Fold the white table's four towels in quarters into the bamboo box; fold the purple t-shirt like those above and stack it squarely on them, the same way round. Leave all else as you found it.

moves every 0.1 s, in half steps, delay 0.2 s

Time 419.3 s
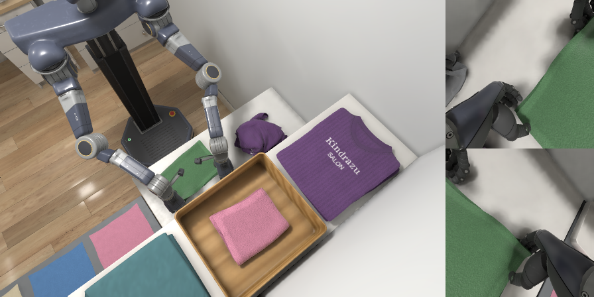C567 R444810318470591530564542436053t515514624i521581626m504582626r487580622l473581610e374739356 L495810354482591538462458582050t515485624i521421625m504420625r487420621l472418609e486735432

R506494493m500499500 L500492500
R504494491m500499500 L500492500
R504492493t500502500i500497500m500497500r500498500l500499500 L500490500t500498500r500502500l500502500
R500486498499500498500t500506500m500499500r500495500l500495500 L498486501498502500500t501493500i500503500m500502500
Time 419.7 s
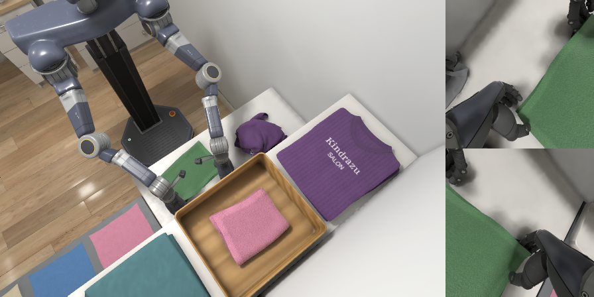C567 R445809316470591530564542436051t515514624i521580626m504580625r487580622l473581610e376737357 L495809353482591538462458582050t515485624i521421625m504420625r487420621l472418609e486735432

R498478501497502495500t500503500i500497500m500497500r500497500l500499500 L497478503497504497500t500496500m500503500r500503500
R495464503493504494500t500504500i500494500m500495500r500495500l500497500 L496466507493506496500t500496500i500505500m500505500r500505500l500504500
R494454507490506491500t500504500i500494500m500491500r500495500l500493500 L494458509488510497500t500497500i500508500m500509500r500509500l500508500e530492530
R491466510490510491500i500494500m500495500r500495500l500491500 L491470512486516497500t500497500i500509500m500505500r500505500l500510500
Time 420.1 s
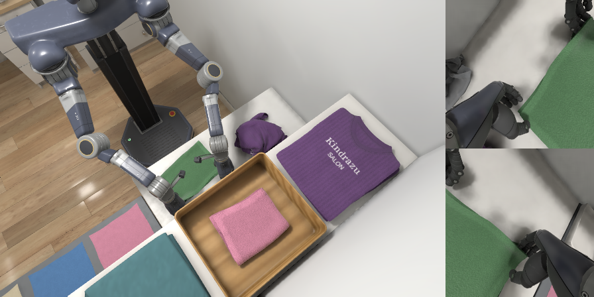C567 R446804315473592528564539434043t515518624i521576626m504576625r487575622l473579610e373737355 L495804353485592536464461585042t515481624i521424625m504424625r487423621l472421609e489734435

R490484514490512491500t500507500i500493500m500495500r500494500l500491500 L488486514486520497500t500493500m500505500r500505500l500506500
R489496520490514491500t500509500i500493500m500495500r500494500l500495500 L484496517486522499500t500492500i500504500m500505500r500505500l500505500
R486500525489514493500t500507500i500493500m500495500r500494500l500495500e462518503 L481500518486522499500i500504500m500505500l500505500
R484500531489514493500i500494500m500495500r500494500l500496500e464518505 L479500519486524499500i500504500m500505500r500505500l500505500
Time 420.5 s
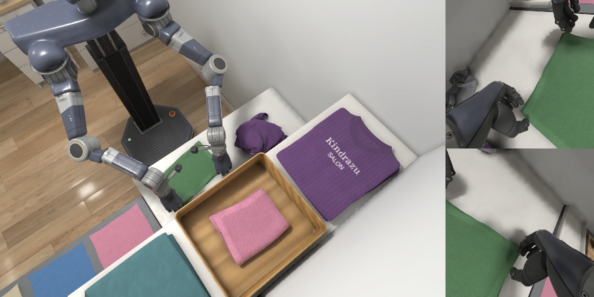C567 R444800317481596523561530427030t515524624i521569626m504570625r487569622l473569610e366740354 L493800355491595528473470592029t515476624i521432625m504430625r487430621l472430609e493734442

R483500535487514493500t500504500i500493500m500495500r500494500l500494499e464524512 L474500520488524499500t500497500i500504500m500505500r500505500l500506500
R480502538489514493500m500495500r500494500e466528514 L472502522488524499500t500497500i500504500m500505500r500505500l500506500
R480502538490514491500t500504500i500493499m500495500r500494500l500494500e467528517 L472502522486524499500t500496500i500504500m500505500r500505500l500506500
R481502536489514493500t500504500i500493499m500495500r500494500 L474502522486522499500t500496500i500504500m500505500r500505500l500506500
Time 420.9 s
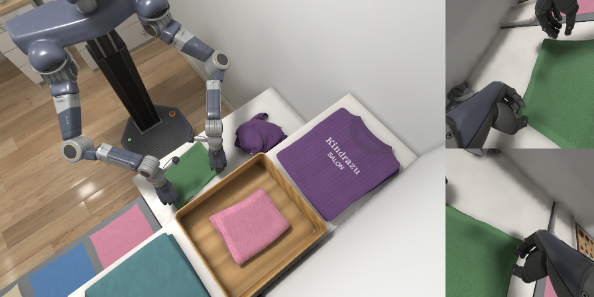C567 R441800325490598515553518417015t515531624i521559626m504562626r487560622l473562609e354746356 L488800359498598518493481598017t515469624i521438625m504438625r487438622l472438610e496740453

R481504536489514493500t500505500i500494500m500494500r500494500l500495500 L474502522486522499500t500496500i500504500m500505500r500505500l500506500
R483510535489516493500t500505500i500495500m500494500r500494500l500494500 L471510524487524501500t500496500i500504500m500506500r500505500l500506500
R484516533489516495500t500505500m500494500 L473516524489524502500t500496500i500504500m500506500r500505500
R485522529490514498500t499505500m500495500 L476522523489522502500t500496500i500504500m500506500r500505500
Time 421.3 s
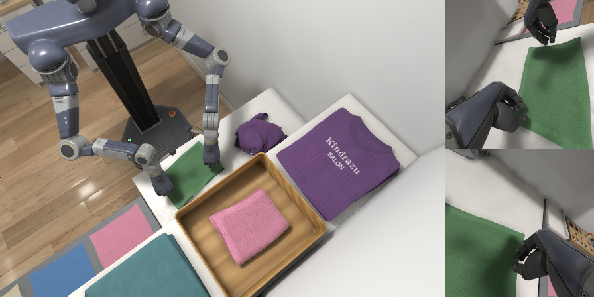C567 R437802332497600507544508410003t516536624i521552626m504555626r487553622l472556609e348753362 L482802363501600508511492599006t515465624i521443625m504444626r487444622l472445610e495745462

R488524526493512496500t499505500 L479524519491518502500t500496500i500505500
R491520518495510497500t500504499i500498499m500498499 L485518513493512502500t500495500i500505500
R495512511496506499500t501510496i499494498m500497498 L492512508496508501500t500498500i500502500
Rt501510496 L495506505t500493498i500503499m500502499
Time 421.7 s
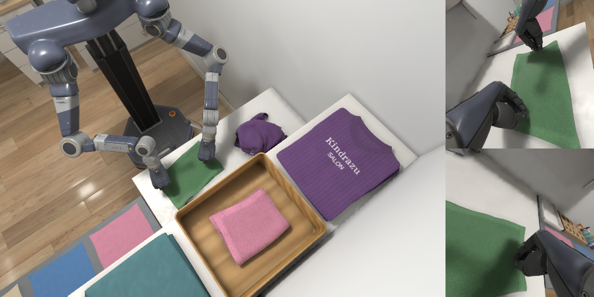C567 R435806337500600502536501407000t515540625i521551626m504551626r487551622l472553609e346758366 L478806367501600501523498597000t516461624i521447626m504450626r487448622l472447610e494749467

R498500501t501504499i499497499m500499500 Lt501486495i499508497m500503498
Rt501503499i500497499 Lt502479491i499512495m501505497
L500498502t501488495i499508497m501503498
Lt501498499i499503499m501500500
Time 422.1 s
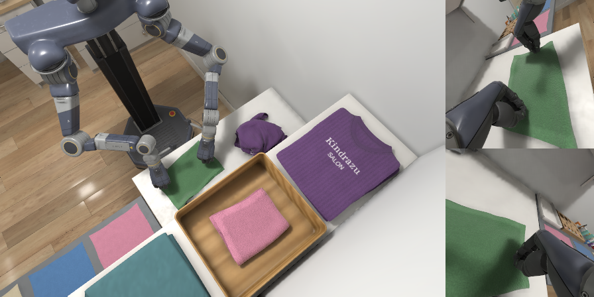C567 R434808337500600500534500406000t515541624i521551626m504550625r487551622l472553609e346759368 L477807367500600500526500597000t515456623i522448626m504451625r487449622l472447610e493750469

R500498498 Lt500500499i499502499m499500500
R504500491 L499498498t500499499i500502499m499500500
R509500482498498500500e510486486 L499500496
R511500474498496500500 L499500494500498500500
R511502472500496500500 L498502493500496500500
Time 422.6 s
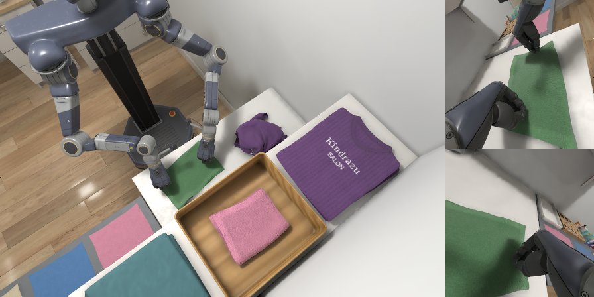C567 R435808336500600500535500406000t515541624i521551626m504550625r487551622l472553609e347758366 L477807367500600500526500597000t515458623i521448625m504451625r487449622l472447610e493750468

R511502474500496500500 L497504495
R509504480500496500500 L499506498500498500500
R506508485 L500508500
R505516489498498500500 L498516501500498500500e499502496
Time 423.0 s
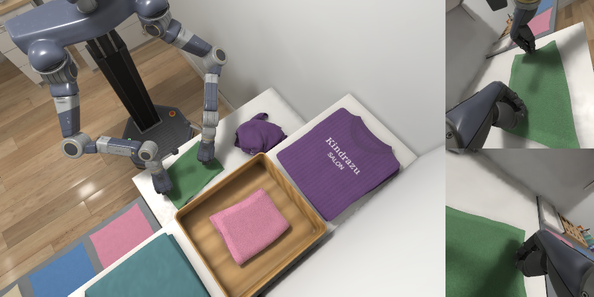C567 R438808330500600500538500407000t515541624i521551626m504550625r487551622l472553609e349756364 L477808365500600500524500597000t515458623i521448625m504451625r487449622l472447610e492750467

R501522494 L498522501e497504495
R499518498 L498518501e495504497
R498512500 L498512501t501497500i499503499e497504497
Rt501511497i499491497m500497499r500496500l500496500 Lt501490497i499507498m501505499r500504500l500504500e499502498
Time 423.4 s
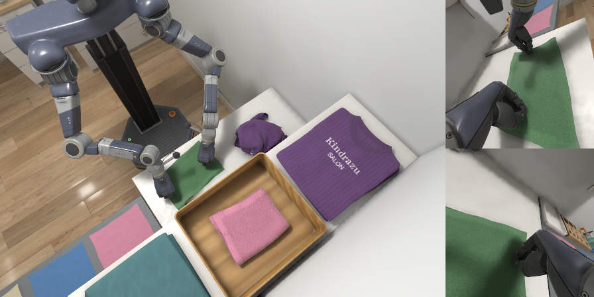C567 R439812327500600500539500408000t515541624i521551626m504550625r487551622l472553609e350756364 L477812365500600501523499597000t515458623i521448625m504451625r487449622l472447610e492751467

Rt502519493i498487495m500496498 Lt502482493i499510496m501506498
Rt503521491i498486494m500495497 L500502502500500500500t503480491i499511495m501507497
Ri499486494
Lt503483492
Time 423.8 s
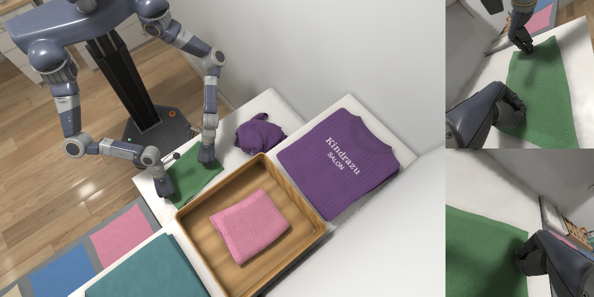C567 R439813327500600499539499408000t513544624i520550625m504548625r487547622l472549610e350756364 L477813365500600500523500597000t515456623i521449626m504453625r487452622l472451610e491751467

Rm501495498
hold
R500504502502500500500 L500506502
R500504500502498500500 L498506501500498500500
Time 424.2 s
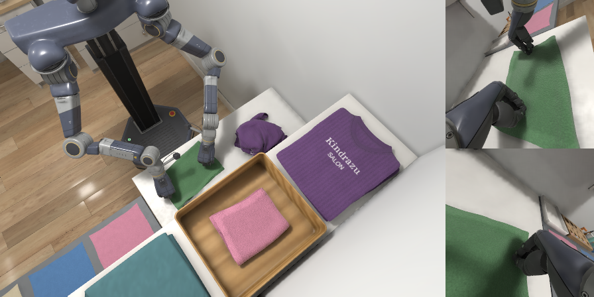C567 R439813327500600499539499408000t514545623i523549625m503548625r487547622l472549609e350756364 L477813365500600500523500597000t515455623i521448625m504453625r487453622l472451610e491751467

R500502500502496500500t503518492 L497504505500496500500
R504502499500492500500 L493504511500492500500
R509504496500486498500 L488506516502486500500
R512502493500480498500 L483506520502480500500
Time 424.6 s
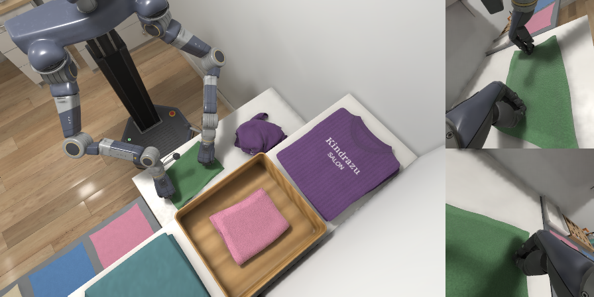C567 R439813327500600500542500409000t514545623i523548625m504548625r487547622l472549609e350756364 L477813366500600499519501598000t515454622i521448625m505454624r487453622l472451610e491752468

R514502493500476500500 L478506523502476500500
R516504494500474500500 L475506525502474500500
R518504494500472500500 L475506525502474500500t502484493
R520502495500472500500 L473506524500472500500
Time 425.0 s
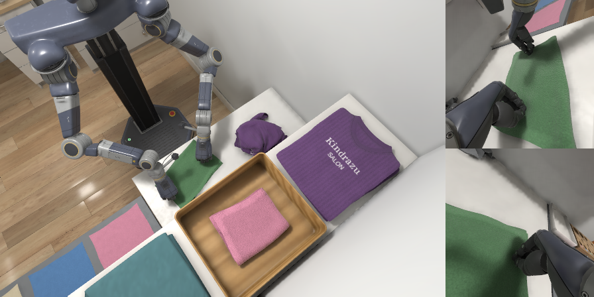C567 R442814326500600500554500416000t514545623i523548625m504548625r487547622l472549609e350754363 L473813369500600500505500600000t515454622i521448625m505454624r487453622l472451610e488756472

R522502495500472498500 L474506522500472500500
R521502497500472498500 L472506520502472500500
R521504499500474500500 L472506520502472500500
R523502499500474500500 L472504520502472500500m500504498
